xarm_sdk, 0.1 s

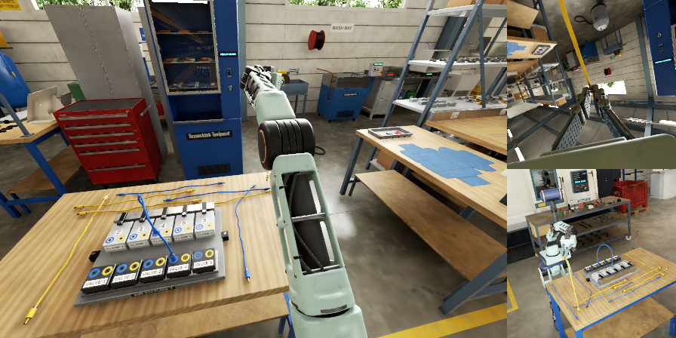R 886 -178 518, 79 -59 -17, 60 80 0, 9. Base. Head -12 33. Camera 7 117 670, 82 -17 -55, -20 -98 0
arm.set_servo_cartesian([885.6, -178.4, 518.1, -179.6, 80.3, 143.5])
arm.set_gripper_position(53)
base.move(0.0, 0.0, 0.0)
head.move(-11.6, 33.5)

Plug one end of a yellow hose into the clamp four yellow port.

arm.set_servo_cartesian([885.7, -178.7, 518.3, -179.6, 80.2, 143.4])
arm.set_gripper_position(1)
base.move(0.0, 0.1, 0.0)
